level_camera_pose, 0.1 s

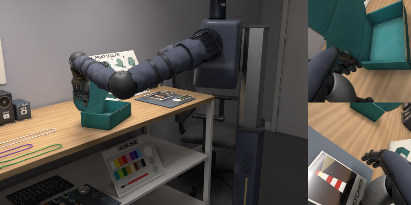R -1 488 2009, 0 100 -1, -66 -1 -75, 96, tips 15 -19 119, 21 113 120, 4 113 122, -13 114 118, -28 111 98. L -300 405 1420, 0 100 0, 18 0 -98, 62, tips 15 -9 124, 21 -85 125, 4 -85 125, -12 -86 122, -28 -88 109. Base. Camera 1418, 0 28 96, 100 1 0
R500622752500600499434499425096t500500500i500500500m500500500r500500500l500500500 L425601605500600500518500402062t500500500i500500500m500500500r500500500l500500500 B500500500

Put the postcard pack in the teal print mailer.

R500630752500600500434500424096 Ll499498499
